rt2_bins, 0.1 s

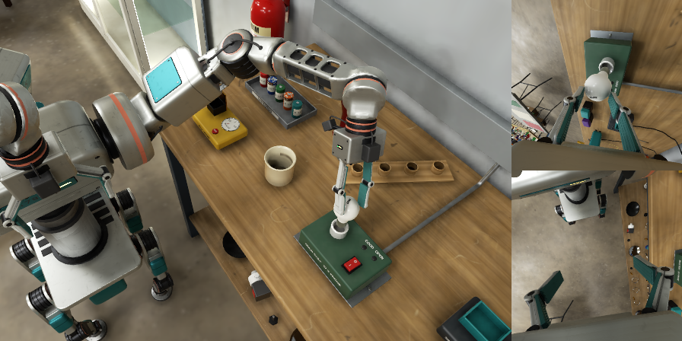R 411 82 344, 0 0 -100, 0 100 0, 144. L 644 615 214, 38 -25 -89, 17 97 -19, 55. Camera 923 156 994, -49 34 -80, 56 83 0

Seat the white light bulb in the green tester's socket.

0 128 128 128 128 128 128 0 128 128 124 128 128 128 178
